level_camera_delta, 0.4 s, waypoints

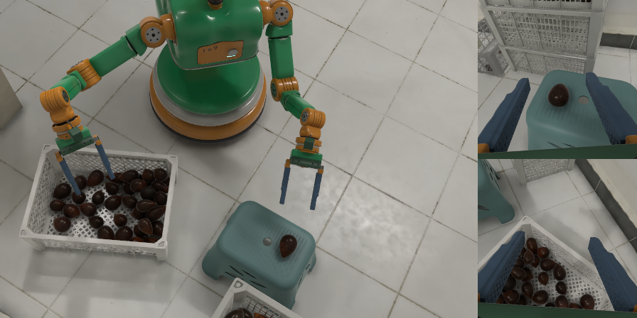R -285 1200 531, 35 71 -61, -87 0 -50, 80. L 243 1240 505, -16 40 -90, -99 0 17, 70. Camera 1596, 6 89 45, 100 -7 0

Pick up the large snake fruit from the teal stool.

R500598500 L500598501
